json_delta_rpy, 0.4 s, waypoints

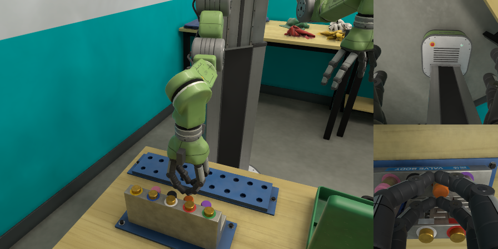R 426 -433 108, 0 0 -100, 70 71 0, 0, tips 18 -8 146, 18 5 146, -18 7 145, -18 -7 146. L 374 103 284, 0 0 -100, 0 -100 0, 126, tips 18 74 147, 18 -74 147, -18 -74 147, -18 74 147. Base. Camera 904 -635 595, -79 33 -51, 39 92 -1

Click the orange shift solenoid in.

{"right": {"position": {"x": 5.6, "y": 4.7, "z": -24.0}, "rotation": {"roll": 0.1, "pitch": 0.3, "yaw": 0.4}, "thumb": {"thumb_x": 0.0, "thumb_y": 3.0, "thumb_z": -1.0}, "index": {"index_x": 0.0, "index_y": -4.6, "index_z": -1.5}, "middle": {"middle_x": 0.0, "middle_y": -3.5, "middle_z": -1.4}, "ring": {"ring_x": 0.0, "ring_y": 3.7, "ring_z": -1.4}}, "left": {"position": {"x": 1.2, "y": -0.8, "z": -0.7}}, "base": {"forward": 0.3, "left": 0.3, "turn_left": 0.0}}
